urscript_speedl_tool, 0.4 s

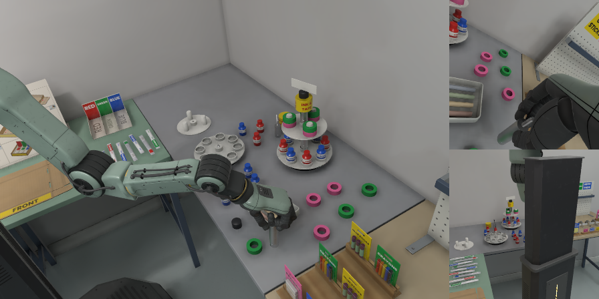R 21 758 620, 0 100 0, 100 0 10, 15, tips 20 37 148, 31 72 150, 8 71 149, -13 49 71. Base. Camera 893, -9 62 78, 99 14 0

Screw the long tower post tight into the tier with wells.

speedl(in_tool([0.144, -0.032, -0.033, 0.02, 0.01, -0.68]), a=5)
rq_move(254)
set_thumb([0.002, 0.008, -0.003])
set_index([0.000, -0.003, -0.003])
set_middle([0.000, -0.003, -0.002])
set_ring([0.000, 0.006, -0.007])
set_base([0.000, 0.000, 0.000])
